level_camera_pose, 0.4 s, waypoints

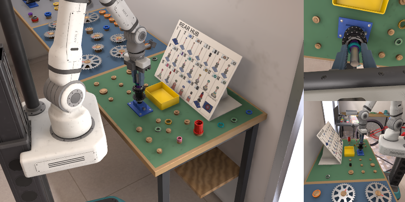R -85 878 1274, 0 100 -1, 74 0 -68, 26. Camera 1023, -2 61 79, 100 3 0
R479719568500600499574500432026

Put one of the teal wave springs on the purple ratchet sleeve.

R479722568500600500574500432021
